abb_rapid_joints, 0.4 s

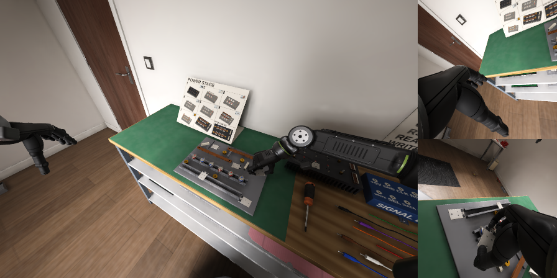R joints 91 74 -101 112 117 -56 -57, 428 -243 89, 0 0 -100, 11 99 0, 24, tips 13 14 91, 14 63 92, 5 38 53, -8 35 48, -18 35 43. L joints 151 85 -124 127 86 -81 42, 425 332 282, 0 0 -100, -100 0 0, 81, tips 13 10 103, 18 -89 104, 3 -90 105, -11 -90 102, -24 -88 86. Torso joints 713. Base. Camera 137 -10 540, 75 -10 -65, -13 -99 0
T_ROB_R: MoveAbsJ [90.9,73.6,-101.2,111.8,116.9,-56.1,-57.0], vmax, fine, tool0;
T_ROB_R: g_MoveTo 23.8;
T_ROB_R: Set_thumb [13.5,14.0,91.0];
T_ROB_R: Set_index [14.0,63.1,91.8];
T_ROB_R: Set_middle [5.4,37.7,52.8];
T_ROB_R: Set_ring [-8.1,34.7,47.9];
T_ROB_R: Set_little [-18.2,34.5,43.2];
T_ROB_L: MoveAbsJ [150.5,84.8,-123.5,126.8,85.6,-80.7,41.8], vmax, fine, tool0;
T_ROB_L: g_MoveTo 80.6;
T_ROB_L: Set_thumb [12.6,10.4,103.3];
T_ROB_L: Set_index [17.7,-89.0,104.3];
T_ROB_L: Set_middle [3.3,-89.5,105.3];
T_ROB_L: Set_ring [-10.5,-90.1,102.1];
T_ROB_L: Set_little [-23.7,-87.9,85.7];
Set_torso [713.2];
Set_base [0.0,0.0,0.0];

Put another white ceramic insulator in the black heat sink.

T_ROB_R: MoveAbsJ [92.2,79.6,-100.2,110.7,111.9,-52.7,-43.3], vmax, fine, tool0;
T_ROB_R: g_MoveTo 8.5;
T_ROB_R: Set_thumb [13.5,20.1,89.6];
T_ROB_R: Set_index [14.8,56.5,90.0];
T_ROB_R: Set_ring [-8.1,35.4,47.2];
T_ROB_R: Set_little [-17.7,33.8,43.5];
Set_base [0.1,-0.2,0.0];
